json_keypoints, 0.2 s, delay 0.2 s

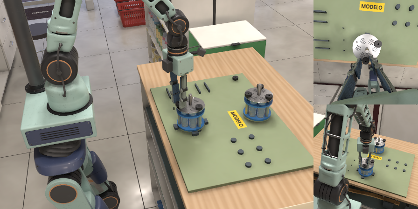R 393 -15 134, 0 0 -100, 33 -94 0, 30. Base. Camera 148 -1032 832, 13 82 -56, 98 -20 -7
{"arm": {"points": [393.7, -14.7, 253.8, 385.0, 8.9, 133.8, 401.7, -38.7, 133.8]}, "base": [0.0, 0.0, 0.000]}

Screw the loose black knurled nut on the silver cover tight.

{"arm": {"points": [393.5, -14.5, 253.8, 380.8, -2.5, 133.8, 406.0, -27.3, 133.8]}, "base": [-0.1, 0.1, 0.000]}
